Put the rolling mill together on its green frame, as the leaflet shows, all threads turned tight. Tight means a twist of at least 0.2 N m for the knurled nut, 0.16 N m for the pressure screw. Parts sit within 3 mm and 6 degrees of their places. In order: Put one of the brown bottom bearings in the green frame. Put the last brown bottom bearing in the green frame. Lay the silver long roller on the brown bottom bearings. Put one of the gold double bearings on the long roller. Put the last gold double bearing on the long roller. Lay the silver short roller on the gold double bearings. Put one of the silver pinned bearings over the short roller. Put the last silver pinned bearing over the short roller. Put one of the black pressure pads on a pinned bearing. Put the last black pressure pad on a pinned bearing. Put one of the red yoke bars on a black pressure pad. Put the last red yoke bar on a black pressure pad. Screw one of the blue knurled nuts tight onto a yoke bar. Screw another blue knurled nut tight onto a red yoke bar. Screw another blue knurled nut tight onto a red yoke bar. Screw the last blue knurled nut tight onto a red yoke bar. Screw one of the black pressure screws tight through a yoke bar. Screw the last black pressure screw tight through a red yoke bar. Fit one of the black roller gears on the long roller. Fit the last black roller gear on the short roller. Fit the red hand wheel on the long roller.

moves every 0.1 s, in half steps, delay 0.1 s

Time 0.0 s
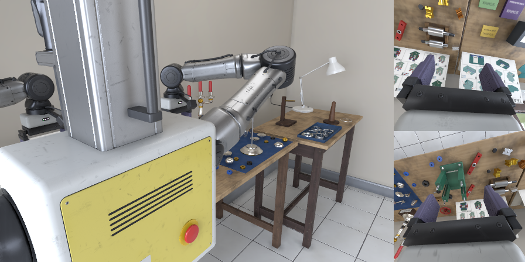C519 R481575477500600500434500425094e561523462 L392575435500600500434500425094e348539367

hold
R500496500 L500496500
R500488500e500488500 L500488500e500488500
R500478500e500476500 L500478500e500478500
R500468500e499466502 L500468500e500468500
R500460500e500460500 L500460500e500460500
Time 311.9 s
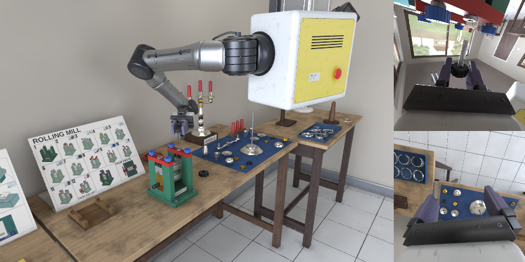C519 R628578610535593486464500407094e673482602 L479589512480521404598500480031e452521511

L500522494e509512511
L500518500e503510503
L499508502
hold
hold
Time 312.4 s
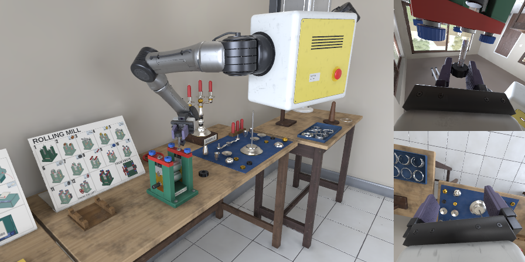C519 R629578610535593486464500407094e673483602 L479593510480516403598500480031e454524513

L500500500
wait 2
L500508500
L498518499502500501500
L500520500
L500516500
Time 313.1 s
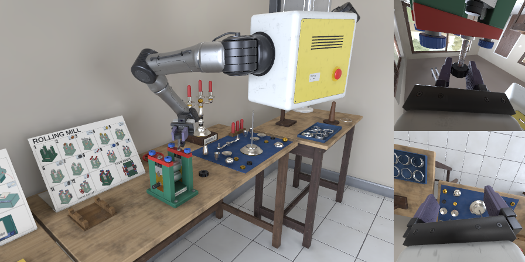C519 R629578610535593486464500407094e673483601 L479595510480517404598500480031e454525513

L500510500
hold
hold
hold
L500508500
L500514500
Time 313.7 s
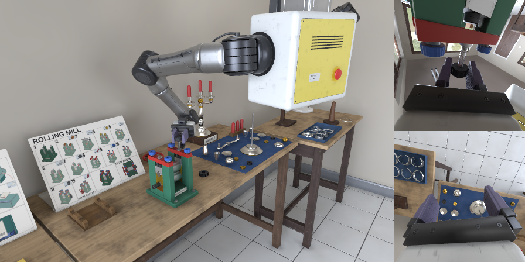C519 R629578610535593486464500407094e673483601 L479597510480517404598500479031e455527514

L500516500
L500516500
L500510500
hold
hold
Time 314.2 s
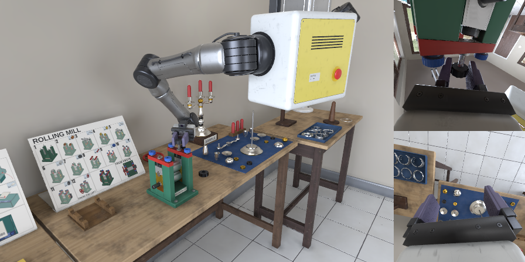C519 R629578610535593486464500407094e673483601 L479601510480517404598500479032e456530514

L498502499500500500510
L499502498500498500509
hold
L500500500
L502500501509500498500
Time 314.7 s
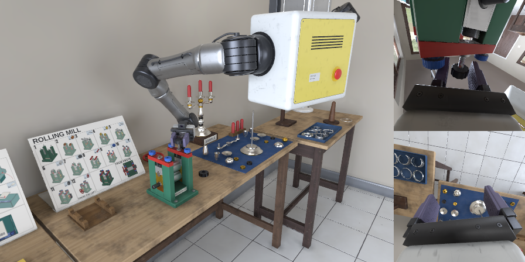C519 R629578610535593486464500407094e673483602 L479601510481517403598500480040e455530514

L502500501525502495500
L498500499533502493500e478464477
L498500499536500492500
L500502500536498492500
L500502500536500492500
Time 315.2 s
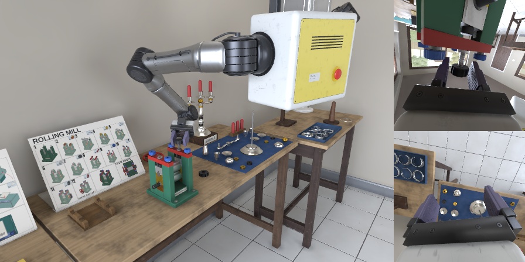C519 R629578610535593486464500407094e673483601 L479601510482542411598500480040e451524509

L500500500536500492500
L501500502534500491500e470492441
L499502502534500491500
L500502500536500492500e474500434
L500500500536500492500e476508428
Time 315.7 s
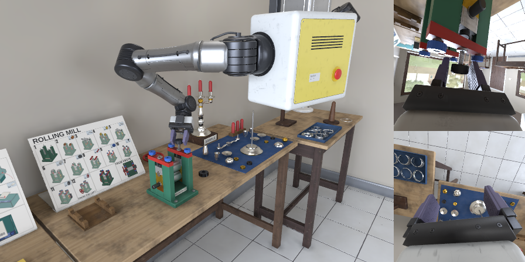C519 R629578610535593486464500407094e673483601 L479602510486570430598500479040e444520495

L500502500535498494500
L501504502535498494500
L501500504536500492500
L501500504536500492500
L501502502536500492500
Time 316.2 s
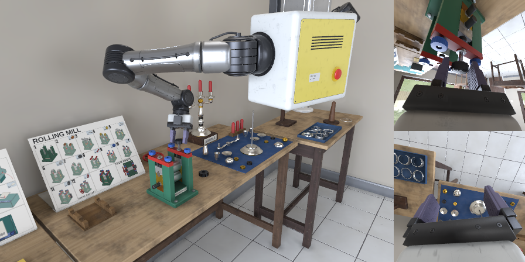C519 R629578610535593486464500407094e673483601 L480602511491589455598500480040e439520477

L501502502536500492500
L501500504536500492500
L501500504536500492500
L501500504536500492500
L501498502526500495500
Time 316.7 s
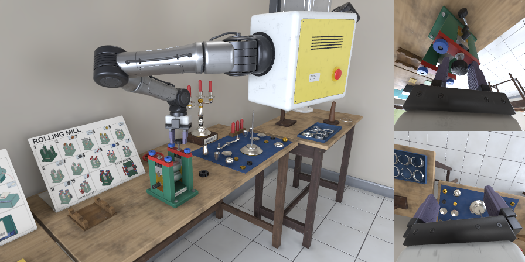C519 R629578610535593486464500407094e673483601 L480602512499600491598500480040e437520459

L500498500513500498500
L499500502
hold
hold
hold
L500500500500456500500
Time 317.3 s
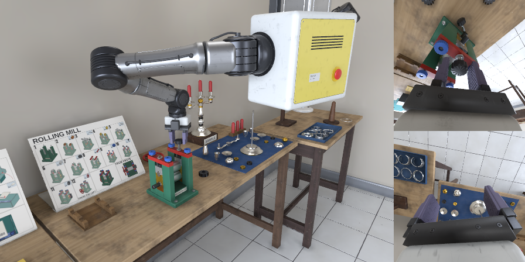C519 R629578610535593486464500407094e673483601 L480602513500600500598500480040e437520452

L500500500500410500500
L501500498500394500500
L501500498500394500500
L500500500500394500500e502508499
L500500500500394500500
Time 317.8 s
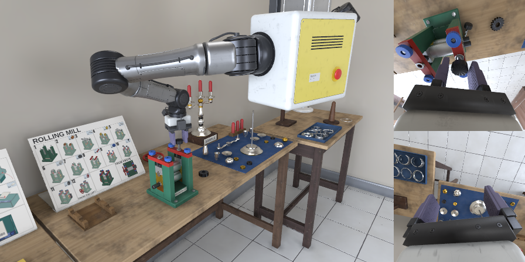C519 R629578610535593486464500407094e673483601 L480602512500600500586500551040e438524450

L500500500500394500500
L500500500500394500500
L500500500500394500500
L500500500500394500500e501506496
L500500500500394500500
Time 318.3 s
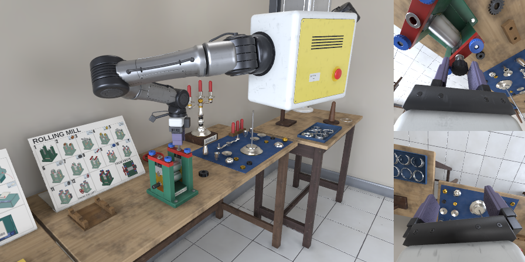C519 R629578610535593486464500407094e673483602 L480602512500600500503500600040e438526448

L499500502500394500500
L500502500500394500500
L500500500500394500500e501506496
L500500500500394500500
L500500500500394500500
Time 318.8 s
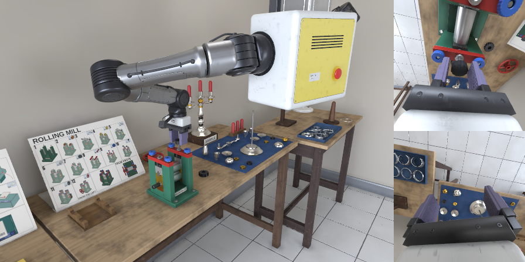C519 R629578610535593486464500407094e673482602 L480602512500600500418500557040e439529447

L500500500500394500500
L500500500500394500500e501506496
L500500500500394500500
L500500500502394501500
L501500498500394500500
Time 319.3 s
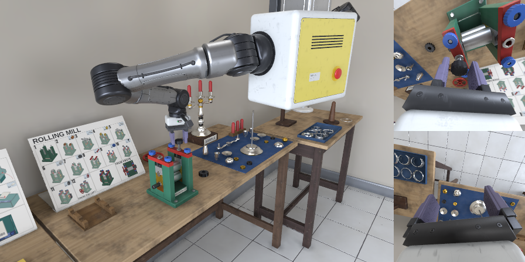C519 R629578610535593486464500407094e673482602 L480602513500600500408500460040e439531446

L500500500500394500500e501504498
L499500502500394500500
L500500500500394500500
L501500498500394500500
L500500500500400500500
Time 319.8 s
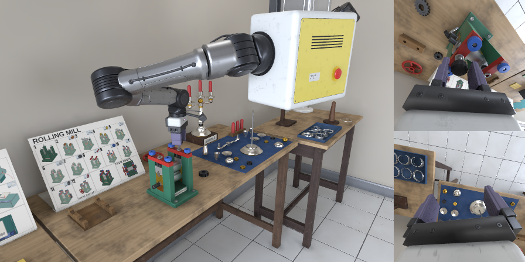C519 R629578610535593486464500407094e673482602 L480602513500600500484499401040e440533445

L500500500500438500500
hold
hold
L500500500500500500460
hold
hold
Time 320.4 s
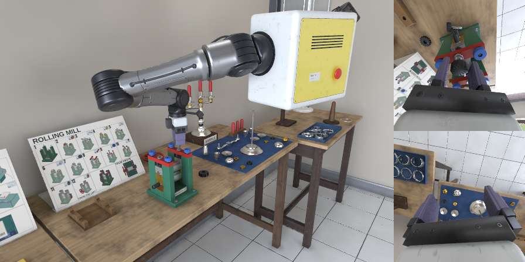C519 R629578610535593486464500407094e673482602 L480602512500600499532499405040e441535444

hold
hold
hold
L501500498500508500500
L501500498500544500500e497490503
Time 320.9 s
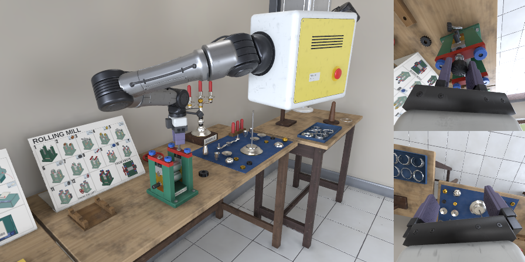C519 R629578610535593486464500407094e673482602 L480602513500600500531500405031e441535444

L501500498500582500500
L501500498500602500500
L501500498500606500500
L501500498500604500500
L501500498500604500500e496488505
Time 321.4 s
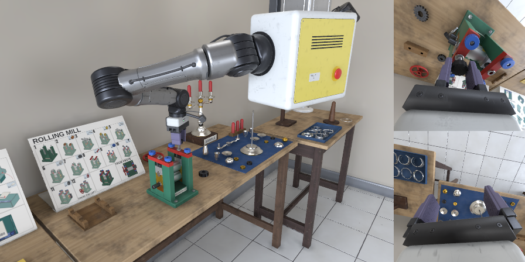C519 R629578610535593486464500407094e673482602 L480602513500600500453500412031e440533445

L501500498500606500500
L501500498500606500500
L501500498500606500500
L501502498500606500500e498488508
L501502498500604500500
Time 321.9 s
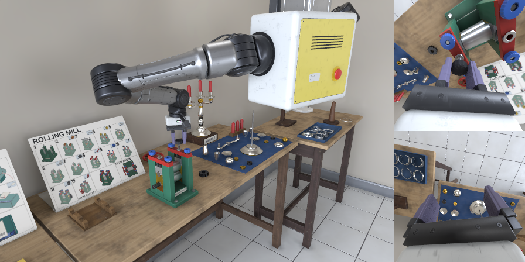C519 R629578610535593486464500407094e673483602 L480602513500600500400500491031e439531446

L501502498500604500500
L501502498500606500500
L499502498500606500500
L499502498500604500500e498486508
L499502498500604500500
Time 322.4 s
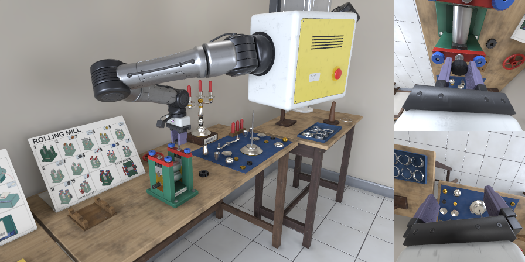C519 R629578610535593486464500407094e673483602 L480602513500600501438500579031e439529447

L499500498500604500500
L499500498500604500500
L499500498500604500500
L499500498499604502500e498488508
L498500499499604502500
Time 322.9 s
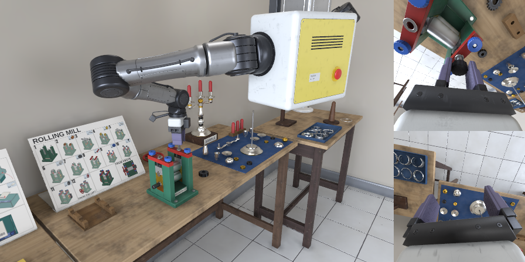C519 R629578610535593486464500407094e673483601 L480602513500600500531499595031e438526449

L498500499500604500500
L498500499500604500500
L500500500500604500500e497486510
L500500500500604500500
L500500500500604500500
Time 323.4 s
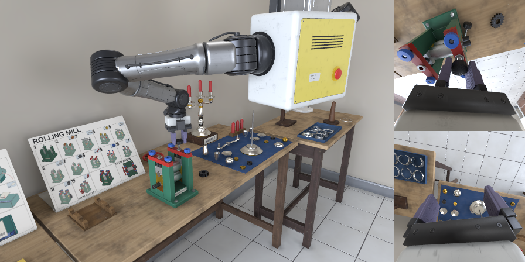C519 R629578610535593486464500407094e673482602 L480602513501600500597499526031e438523451

L500500500500604500500
L500500500500596500500e499488510
L500500500500560500500
L500500500500522500500
hold
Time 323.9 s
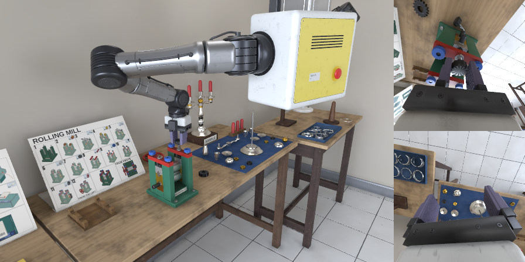C519 R629578610535593486464500407094e673482602 L480602513500600500588499452031e437520453

hold
L500500500500498500510
L500500500500500500509
hold
hold
L500500500500492500500
